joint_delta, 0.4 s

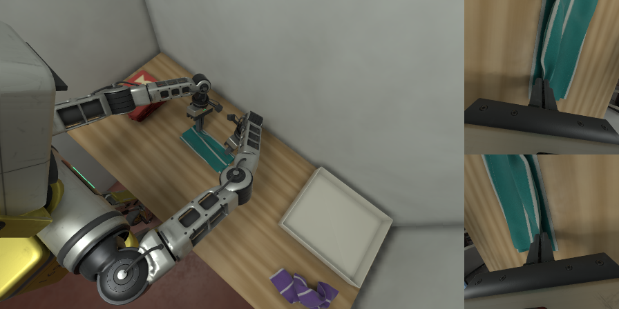R joints 78 12 -111 40 -61 85 -63, 495 -127 809, -41 15 -90, 91 -4 -42, 2. L joints 63 1 -59 33 -107 96 -62, 497 43 808, -39 -23 -89, -92 4 39, 2. Torso joints 423. Base. Camera 216 -298 1653, 31 17 -94, 64 -77 8

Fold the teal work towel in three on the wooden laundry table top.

R499497500493500503496510 L504493499483500501493507 B500500500
